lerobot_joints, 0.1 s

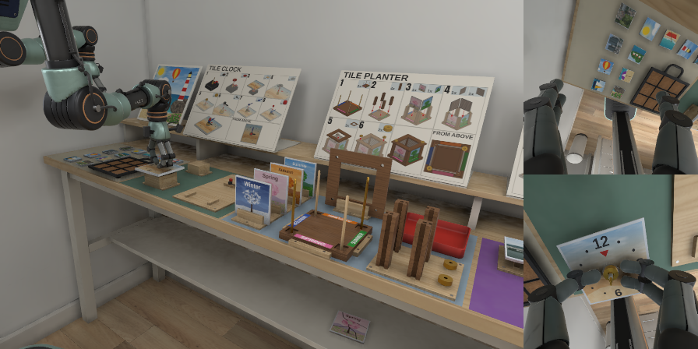R joints 1 2 97 2 -98 122, 425 -249 881, 0 0 -100, -53 -85 0, 24, tips 0 -21 129, 12 20 131, -12 20 131. L joints 44 -9 62 -7 -107 94, 625 161 1045, 0 0 -100, 0 -100 0, 126, tips 0 75 145, 12 -74 147, -12 -74 147. Torso joints 872. Base. Camera -519 -833 1207, 92 24 -31, 26 -96 4
{"right_j1.pos": 1.0, "right_j2.pos": 2.0, "right_j3.pos": 97.1, "right_j4.pos": 1.8, "right_j5.pos": -98.0, "right_j6.pos": 122.0, "right_grip.pos": 19, "right_thumb_x.pos": 0.0, "right_thumb_y.pos": -21.3, "right_thumb_z.pos": 129.4, "right_index_x.pos": 11.5, "right_index_y.pos": 19.7, "right_index_z.pos": 131.3, "right_middle_x.pos": -11.5, "right_middle_y.pos": 20.2, "right_middle_z.pos": 130.7, "left_j1.pos": 44.4, "left_j2.pos": -9.0, "left_j3.pos": 62.5, "left_j4.pos": -6.7, "left_j5.pos": -107.1, "left_j6.pos": 94.3, "left_grip.pos": 100, "left_thumb_x.pos": 0.0, "left_thumb_y.pos": 75.2, "left_thumb_z.pos": 145.4, "left_index_x.pos": 11.5, "left_index_y.pos": -74.1, "left_index_z.pos": 146.5, "left_middle_x.pos": -11.5, "left_middle_y.pos": -74.1, "left_middle_z.pos": 146.5, "t1.pos": 872.1, "forward.pos": 0.0, "left.pos": 0.0, "turn_left.pos": 0.0}

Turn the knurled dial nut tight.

{"right_j1.pos": 0.9, "right_j2.pos": 2.0, "right_j3.pos": 97.2, "right_j4.pos": 1.9, "right_j5.pos": -98.0, "right_j6.pos": 93.0, "right_grip.pos": 19, "right_thumb_x.pos": 0.0, "right_thumb_y.pos": -21.0, "right_thumb_z.pos": 129.4, "right_index_x.pos": 11.5, "right_index_y.pos": 20.3, "right_index_z.pos": 130.3, "right_middle_x.pos": -11.5, "right_middle_y.pos": 20.5, "right_middle_z.pos": 130.4, "left_j1.pos": 44.4, "left_j2.pos": -9.0, "left_j3.pos": 62.5, "left_j4.pos": -6.7, "left_j5.pos": -107.1, "left_j6.pos": 94.3, "left_grip.pos": 100, "left_thumb_x.pos": 0.0, "left_thumb_y.pos": 75.2, "left_thumb_z.pos": 145.4, "left_index_x.pos": 11.5, "left_index_y.pos": -74.1, "left_index_z.pos": 146.5, "left_middle_x.pos": -11.5, "left_middle_y.pos": -74.1, "left_middle_z.pos": 146.5, "t1.pos": 872.1, "forward.pos": 0.1, "left.pos": 0.0, "turn_left.pos": 0.0}
